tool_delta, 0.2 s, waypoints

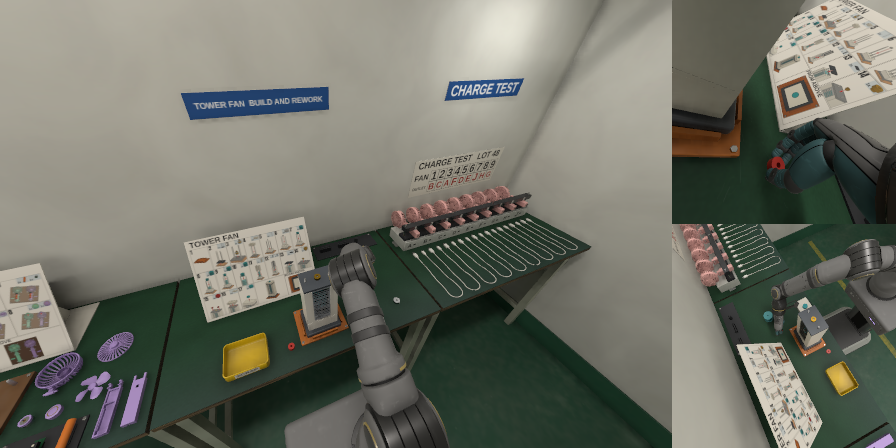R -6 750 578, 0 100 0, -94 0 33, 13, tips 13 25 104, 21 49 105, 5 51 105. Base. Camera 775, 0 60 80, 100 0 0

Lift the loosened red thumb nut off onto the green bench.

R500500508500500500487t501513496i498494498m500493497 B500500500
